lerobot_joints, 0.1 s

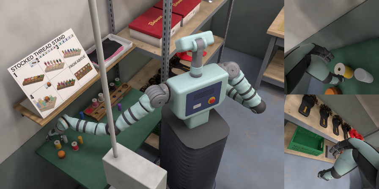R joints -38 30 -5 136 28 -62 34, 223 -299 10, 0 0 -100, 100 1 0, 55, tips 13 5 105, 18 73 105, 3 73 106. L joints 5 53 41 55 45 -71 40, 284 808 78, 0 -1 -100, -38 -93 1, 50, tips 13 -8 105, 18 -70 106, 4 -70 105. Torso joints 285. Base. Camera -938 770 1544, 64 -30 -71, -44 -90 -2
{"right_j1.pos": -38.0, "right_j2.pos": 29.7, "right_j3.pos": -5.4, "right_j4.pos": 136.3, "right_j5.pos": 28.2, "right_j6.pos": -61.5, "right_j7.pos": 34.2, "right_grip.pos": 69, "right_thumb_x.pos": 12.8, "right_thumb_y.pos": 5.3, "right_thumb_z.pos": 104.7, "right_index_x.pos": 17.8, "right_index_y.pos": 73.3, "right_index_z.pos": 105.4, "right_middle_x.pos": 3.4, "right_middle_y.pos": 73.3, "right_middle_z.pos": 105.6, "left_j1.pos": 5.0, "left_j2.pos": 53.2, "left_j3.pos": 40.8, "left_j4.pos": 54.7, "left_j5.pos": 44.9, "left_j6.pos": -70.5, "left_j7.pos": 39.8, "left_grip.pos": 62, "left_thumb_x.pos": 12.8, "left_thumb_y.pos": -7.9, "left_thumb_z.pos": 104.7, "left_index_x.pos": 18.0, "left_index_y.pos": -70.3, "left_index_z.pos": 105.7, "left_middle_x.pos": 3.6, "left_middle_y.pos": -70.4, "left_middle_z.pos": 105.2, "t1.pos": 284.9, "forward.pos": 0.0, "left.pos": 0.0, "turn_left.pos": 0.0}

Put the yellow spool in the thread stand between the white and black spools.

{"right_j1.pos": -38.0, "right_j2.pos": 29.7, "right_j3.pos": -5.4, "right_j4.pos": 136.3, "right_j5.pos": 28.2, "right_j6.pos": -61.6, "right_j7.pos": 34.2, "right_grip.pos": 69, "right_thumb_x.pos": 12.9, "right_thumb_y.pos": 5.1, "right_thumb_z.pos": 104.6, "right_index_x.pos": 17.8, "right_index_y.pos": 74.0, "right_index_z.pos": 105.4, "right_middle_x.pos": 3.4, "right_middle_y.pos": 73.5, "right_middle_z.pos": 105.6, "left_j1.pos": 5.8, "left_j2.pos": 52.9, "left_j3.pos": 39.8, "left_j4.pos": 52.1, "left_j5.pos": 43.9, "left_j6.pos": -67.4, "left_j7.pos": 38.4, "left_grip.pos": 63, "left_thumb_x.pos": 12.9, "left_thumb_y.pos": -6.9, "left_thumb_z.pos": 104.7, "left_index_x.pos": 17.9, "left_index_y.pos": -70.5, "left_index_z.pos": 105.7, "left_middle_x.pos": 3.7, "left_middle_y.pos": -70.6, "left_middle_z.pos": 105.2, "t1.pos": 284.9, "forward.pos": 0.1, "left.pos": -0.2, "turn_left.pos": 0.0}
